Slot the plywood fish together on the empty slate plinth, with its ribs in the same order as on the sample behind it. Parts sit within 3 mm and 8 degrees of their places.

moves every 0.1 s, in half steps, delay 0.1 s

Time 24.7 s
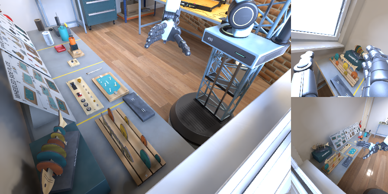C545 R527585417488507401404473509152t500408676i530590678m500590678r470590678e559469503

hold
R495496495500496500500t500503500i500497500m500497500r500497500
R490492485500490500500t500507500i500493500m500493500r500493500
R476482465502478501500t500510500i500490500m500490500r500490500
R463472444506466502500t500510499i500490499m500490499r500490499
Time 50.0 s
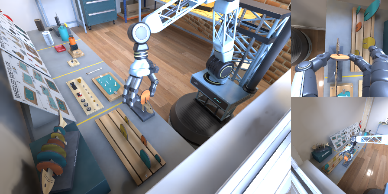C545 R503635387511592463421486440052t500461676i530596676m500536678r470595676e591537466

R500510500
R499512502
R499510502
R500512500
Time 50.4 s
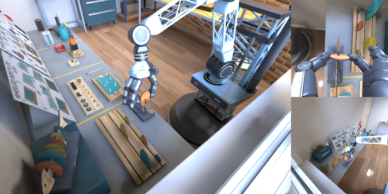C545 R503637388511592463421486440052t500461676i530596676m500536678r470595676e591537466

R500512500
R500512500
R500510500
R502510501
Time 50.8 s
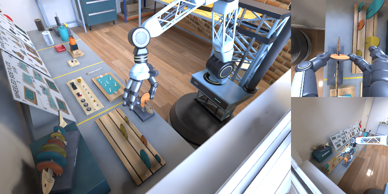C545 R503640388511592463421486440052t500461676i530596676m500536678r470595676e590538466

R502510501
R500512500
R498512499
R500510500
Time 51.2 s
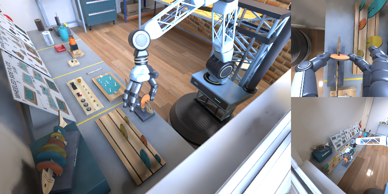C545 R503642388511592463421486440052t500461676i530596676m500536678r470595676e589538465

R500510500
R500510500
R499512502
R501510502
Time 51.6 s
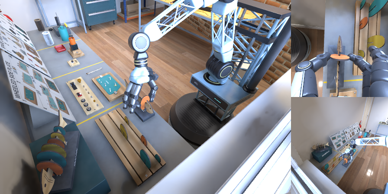C545 R503645388511592463421486440052t500461676i530596676m500536678r470595676e588538465

R500510500
R500510500
R500508500
R500506500
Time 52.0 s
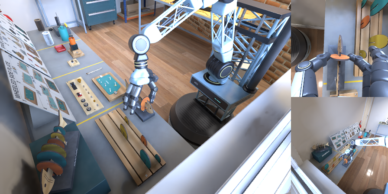C545 R503647388511592463421486440052t500461676i530596676m500536678r470595676e588538465

hold
R500500500
hold
hold
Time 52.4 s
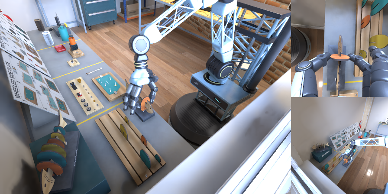C545 R503647388511592463421486440051t500461676i530596676m500536678r470595676e588539465

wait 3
R500498500t500517496i500499500m500475493
Rt500507499m500489498
R500496500t500499500i500501500m500500501
Ri500501500m500501500
Rt500499500
R500498500m500500499
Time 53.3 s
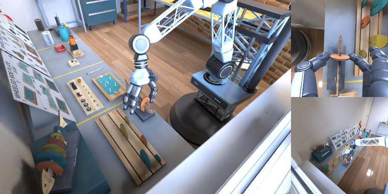C545 R503646388511592463421486440056t500459676i530596676m500538678r470595676e588538465

R500496500t500498500m500501500
R500494500t500494500i500506497m500506500r500507497
R500488500t500492500i500515491m500508500r500518490
R500474500t500495500i500521487m500506500r500520488
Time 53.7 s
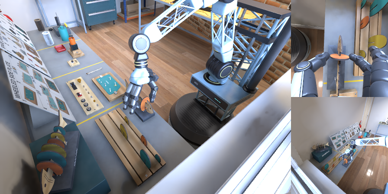C545 R503645388511592463421486440065t500455676i530602673m500543678r470602673e589538465

R499452498500502500500t500498500i500520486m500502500r500518488
R500432494500506500500t500502500i500516488m500498500r500515489
R501424480500520500500t500505500m500495500r500510492
R504426464500536500500m500495500
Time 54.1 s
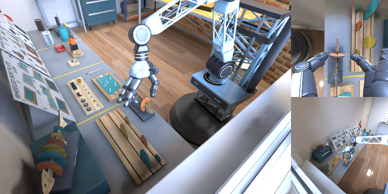C545 R503632386508592462417486446066t500454676i530623658m500543678r470623659e593536466

R503444449499550502500t500501500m500499500
R504466441497558503500t500506499i500499501m500491498r500499501
R504484441497558503500t500502500i500500499m500498500r500501500
R503494443499554504500t500507499i500498501m500490498r500498502
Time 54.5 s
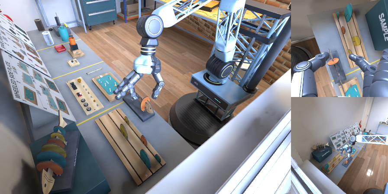C545 R503623374492592461403485483055t500459675i530624657m500537677r470624657e601535465

R502500445499552504500t500500501i500501499m500502501r500500499
R504500445499550504500t500499500i500503497
R503502449501550504500i500503497m500505501r500503498
R503504449501550504500t500499500i500505496r500503497
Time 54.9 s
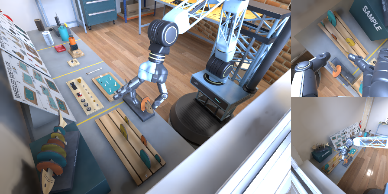C545 R503623363477592468404483521055t500459676i530621661m500538678r470621660e603535460

R504506447501548502500i500503497r500504496
R501512449501548502500
R501524449501548504500i500504496r500501499
R504530447501548504500i500503497
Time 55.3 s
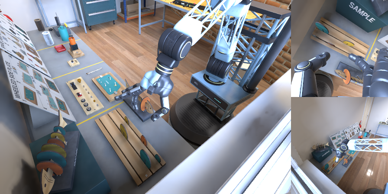C545 R504626352466592479418482554057t500459676i530620661m500539678r470625657e602537450

R503540449501548502500i500503497
R503554451501544502500i500503497
R501558465501532502500i500503497e484526444
R501556482501518502500i500503497e484518467
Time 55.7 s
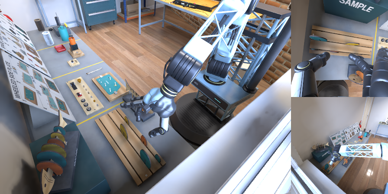C545 R504636342460591492439480577057t500459676i530618663m500539678r470625657e600543436

R499542496i500503497
R501528498i500503497
R500516500
Ri500505496
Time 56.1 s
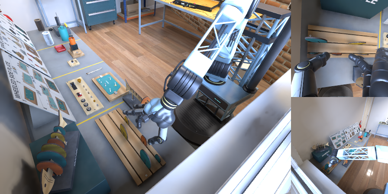C545 R504643341459591493441480578057t500459676i530616665m500539678r470625657e598544434

Ri500506495
hold
Ri500505496
R499504502i500505496
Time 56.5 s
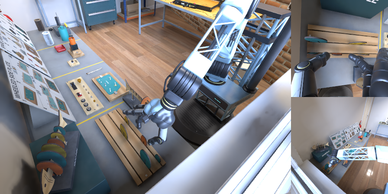C545 R504643341459591493441480578057t500459676i530619662m500539678r470625657e598544434

R499510502i500505496
R499524502i500503497
R502540501e491504495
R502548501498502501500e489506493
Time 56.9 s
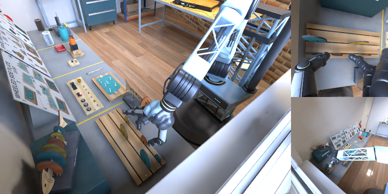C545 R504648342459591493441480578057t500459676i530624658m500539678r470625657e597545433

R500550500
R500540500500500500500t500504500m500496500
R500528500t500507500m500493500
R499512502t500510500m500490500
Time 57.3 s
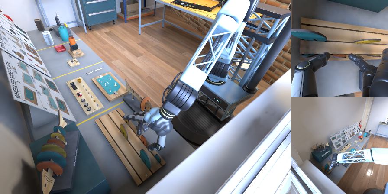C545 R504657342459591493442480579051t500461676i530624657m500536678r470625657e596547430

R500504500t500504500m500498500
Rt500506499i500498502m500491498r500498502
Rt500512497i500493506m500481494r500494505
Rt500519494m500471490r500493506
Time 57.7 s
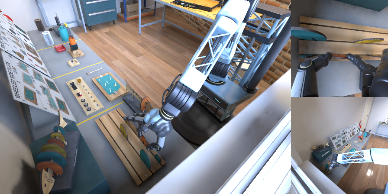C545 R504658342459591493442480579039t500467676i530623659m500529677r470623659e596547430

Rt500519494i500492506r500492506
R500492500t500520494i500492506m500473491r500492506
R500482500i500492506r500492506
R501460504500498500500i500492505r500492505
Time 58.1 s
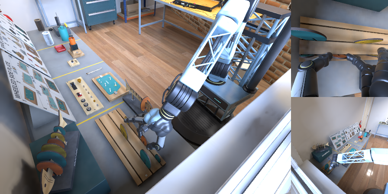C545 R504656342459591492442480579037t500468675i530613667m500529677r470613666e596546431

R498438506500496500500i500492505m500472490r500492505
R496420522500486500500i500492505r500492505
R490414543501470498500i500492505r500492505
R488418561499460498500i500492504r500492505
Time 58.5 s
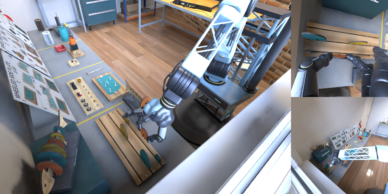C545 R503640346460591488433480571037t500468675i530603673m500529677r470603672e599541441

R487432565499456498500i500495502r500493504
R487444563499456498500
R485458562499456498500i500496501r500498501
R485472562499456498500
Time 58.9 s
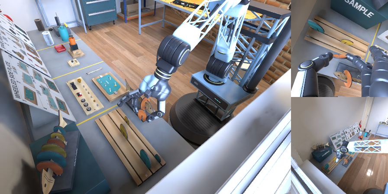C545 R501628359467591475413481546037t500468675i530597675m500529677r470597676e601536457

R485480562501456498500
R485486562501456498500
R485496562501454496500
R485500564499454496500
